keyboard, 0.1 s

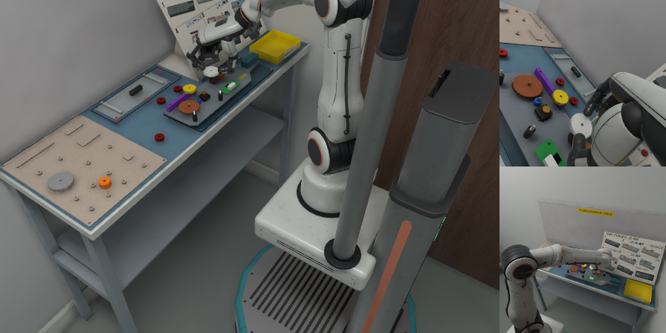R -122 805 1239, -13 99 0, -99 -13 11, 22, tips 24 37 155, 24 97 156, 9 64 90, -14 61 80, -31 59 73. Base. Camera 872, 0 70 71, 100 0 0

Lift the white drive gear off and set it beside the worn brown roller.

> d1 f5 w3 e1 x16
